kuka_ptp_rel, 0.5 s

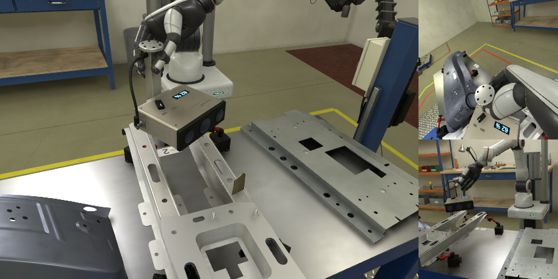R joints 9 7 95 156 -86 13, 608 -295 1089, 61 -47 -64, -75 -60 -27, 18, tips 21 52 175, 30 86 177, 5 97 177, -18 98 172, -40 91 155. Torso joints 390. Camera 1298 -472 1373, -74 36 -57, 41 91 6

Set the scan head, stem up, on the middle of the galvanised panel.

PTP_REL {A1 -9.87, A2 -2.46, A3 2.34, A4 -2.18, A5 5.99, A6 -6.07}
GRIP(2.9)
